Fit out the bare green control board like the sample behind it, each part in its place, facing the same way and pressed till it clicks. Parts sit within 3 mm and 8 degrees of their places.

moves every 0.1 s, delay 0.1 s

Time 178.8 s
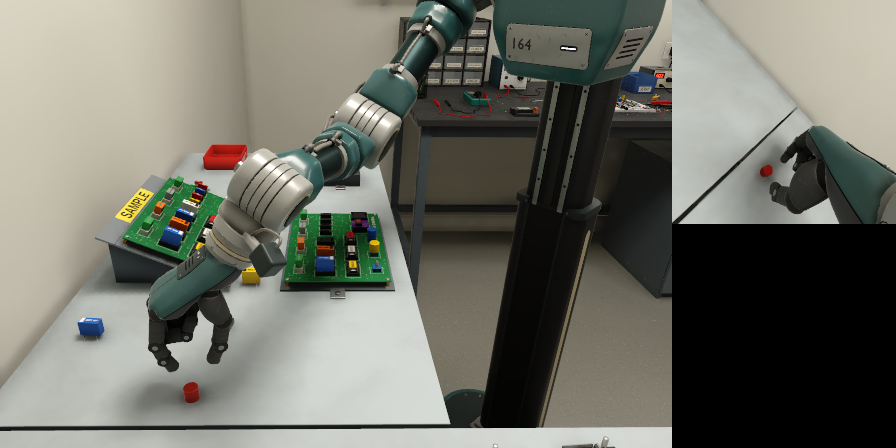C526 R456605370500600501403500474018t515524624i515571626m506544574r490540566l479539560e512559454

hold
hold
hold
R501504501
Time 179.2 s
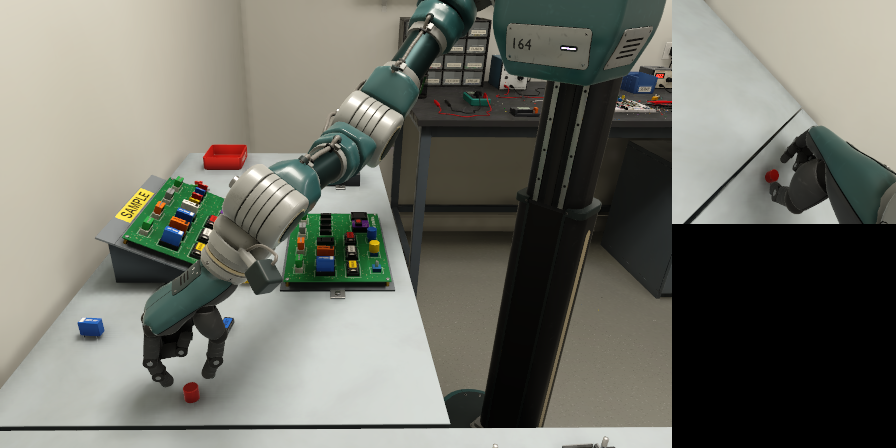C526 R455608369499600500404499473018t515524624i515571626m506544574r490540566l479539560e513558453

R502507501
R502510501
R502509500
R502507500
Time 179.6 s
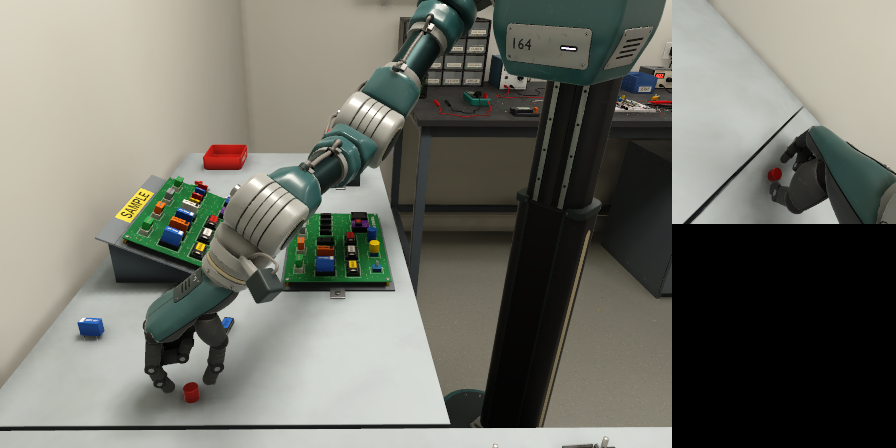C526 R455611369499600500404499473018t515524624i515571626m506544574r490540566l479539560e513558453

R502504500
hold
R501501500
hold
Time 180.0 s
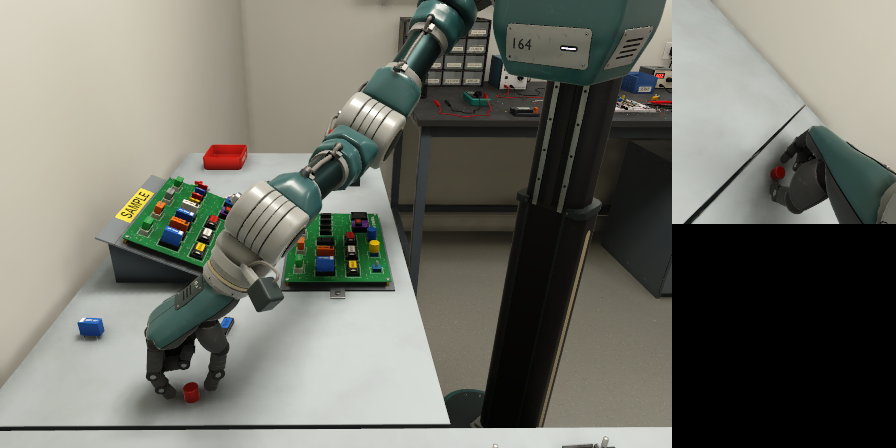C526 R455613369499600500404499473018t515524624i515571626m506544574r490540566l479539560e514558453

hold
Rt500501501i500497500
Rt500503501i500495500
Rt500504500i500495500
Rt500506500i500494500
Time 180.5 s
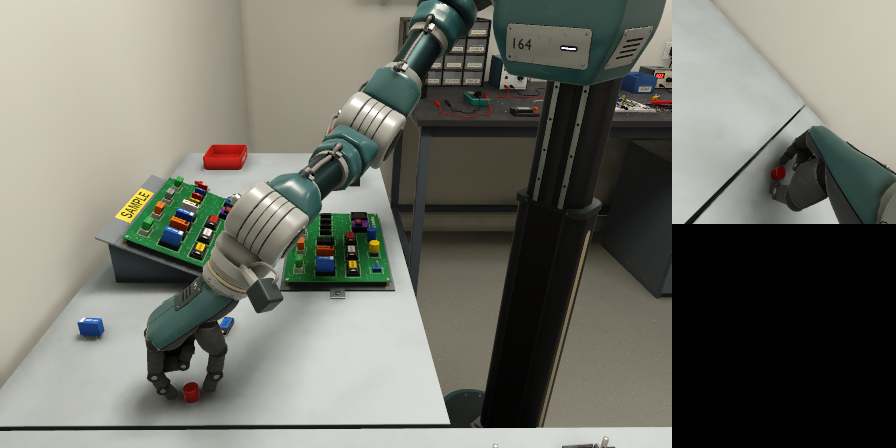C526 R455613369499600500404499473014t515526625i515567626m506544574r490540566l479539560e514558452

Rt500505500i500495500
Rt500505500i501494500
Rt500505500i501494500
Rt500502499i500497499
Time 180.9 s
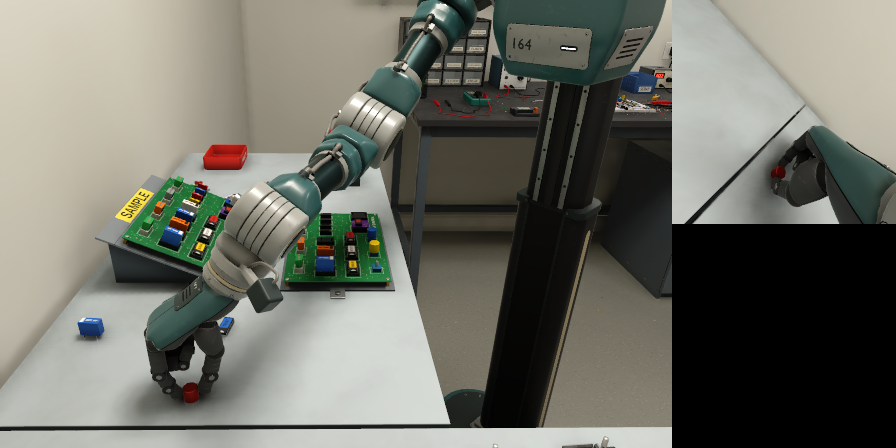C526 R455613369499600500404499473006t515531625i516562626m506544574r490540566l479539560e514558452

Rt501506498i501493498m500500499r500500499l500500499
Rt501511496i502489496m500500497r500500497l501500497
R502498500t501513496i502488496
R502493501i502487496m500500497r500500497l501500497
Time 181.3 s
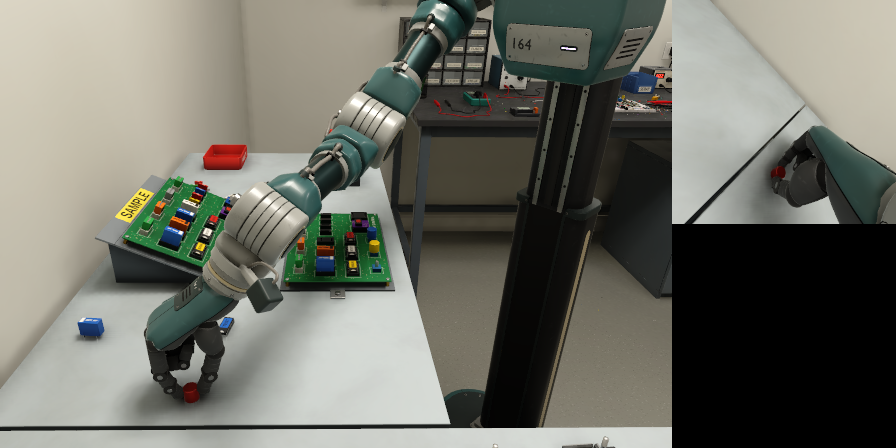C526 R455613369499600500404499473005t515532624i516560626m506544572r490540564l479539558e514558452

R502487501m500500497r500500497
R504480504500498500500m500500497l500500498
R508474508500496500500m500500497r500500497l500500498
R516473518500491500500
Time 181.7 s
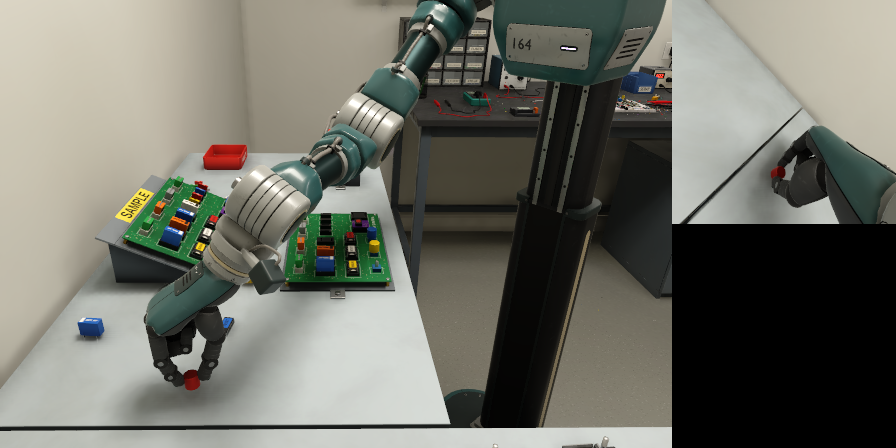C526 R456607369499600500404499471005t515532624i516560626m506544569r490540561l479539555e513559454

R525474527500485500500m500500497r500501497l500501498e493519540
R532482536501480500500e489519553
R537489541501477500500m500500497r500501498l500501498e490516558
R540497543501476499500e495515559
